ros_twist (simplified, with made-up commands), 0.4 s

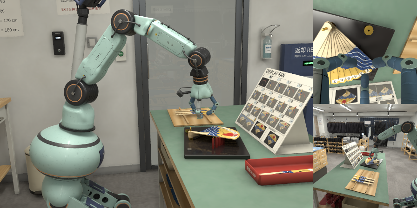R 474 -199 93, 9 14 -99, 48 86 17, 34, tips 0 -25 132, 22 12 132, -22 12 133. Base. Camera 115 -1495 452, 12 97 -22, 99 -13 -3

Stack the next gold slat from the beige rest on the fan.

twist: {linear: {x: 0.026, y: 0.291, z: -0.001}, angular: {x: 0.00, y: 0.00, z: 0.44}}
gripper: {position: 0.034}
thumb: {thumb_x: 0.000, thumb_y: 0.000, thumb_z: 0.000}
index: {index_x: 0.000, index_y: 0.000, index_z: 0.000}
middle: {middle_x: 0.000, middle_y: 0.000, middle_z: 0.000}
cmd_vel: {linear: {x: 0.000, y: 0.000}, angular: {z: 0.000}}
